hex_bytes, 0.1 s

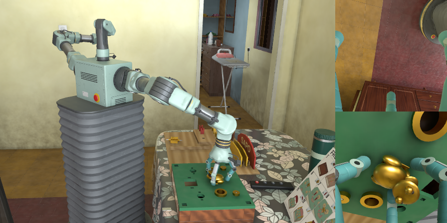R 215 639 1101, -7 100 3, -99 -7 -8, 66, tips 0 -43 146, 34 22 146, -34 22 146. L -465 399 2139, 0 100 0, 73 0 -68, 142, tips 0 82 147, 71 -41 147, -71 -41 147. Base. Camera 737, 0 30 95, 100 -1 0

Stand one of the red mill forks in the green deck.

7FE8037FC8008008007EE8008008008008008007F97F2803800800800800800800000800800800800800800800800800800800800
